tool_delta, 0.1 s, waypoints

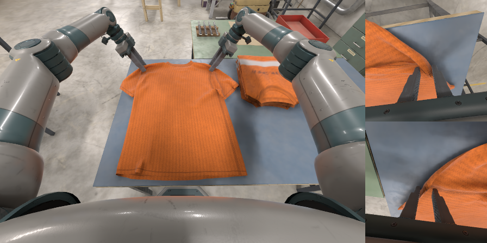R 164 498 687, -42 91 -1, 1 0 -100, 30. L -221 498 683, 42 91 0, -1 0 100, 30. Base. Head 0 57. Camera 1331, 0 84 54, 100 0 0

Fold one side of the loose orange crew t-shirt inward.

R500499498500499501515 L500502499500500500515 E500498
